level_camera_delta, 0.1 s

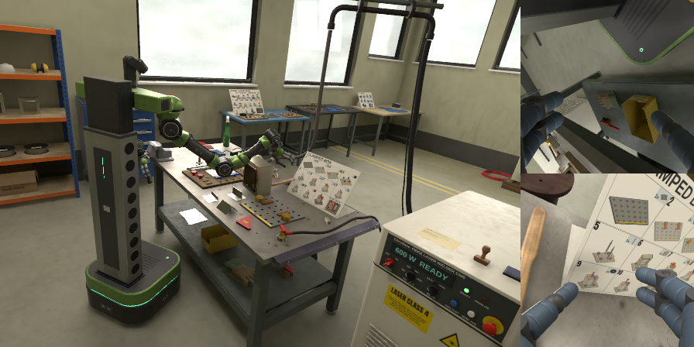R 245 663 1915, 74 66 13, 60 -56 -57, 58, tips 0 -39 145, 12 37 146, -12 37 146. L -660 874 1971, 47 69 -55, -4 64 76, 89, tips 0 54 145, 12 -53 147, -12 -53 147. Base. Camera 1617, 4 36 93, 100 -10 0

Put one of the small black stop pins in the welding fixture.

R484488563487458484501t500500500i500500500m500500500 L500500500500500500499t500500500i500500500m500500500 B500500500
